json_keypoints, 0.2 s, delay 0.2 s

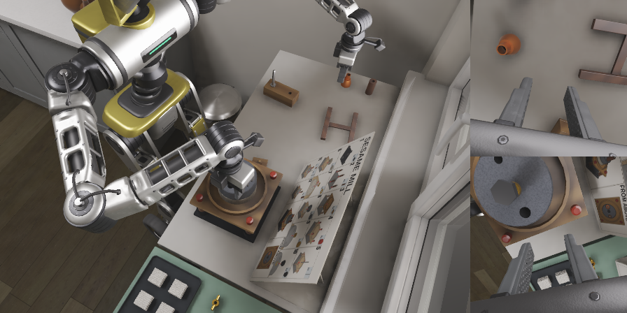R 428 -130 233, 0 0 -100, 100 3 0, 38. L 414 483 116, 0 0 -100, 29 -96 0, 40. Base. Camera 716 -427 1033, -36 40 -85, 78 62 -3
{"right": {"points": [428.1, -130.2, 352.5, 399.1, -130.6, 232.5, 457.4, -128.8, 232.6]}, "left": {"points": [414.1, 483.1, 236.5, 422.7, 454.5, 116.5, 405.6, 511.8, 116.5]}, "base": [0.0, 0.0, 0.000]}

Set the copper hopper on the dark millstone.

{"right": {"points": [428.2, -129.8, 352.3, 399.2, -130.5, 232.3, 457.4, -128.7, 232.3]}, "left": {"points": [410.2, 557.4, 206.7, 425.1, 531.7, 86.7, 395.5, 583.7, 86.8]}}
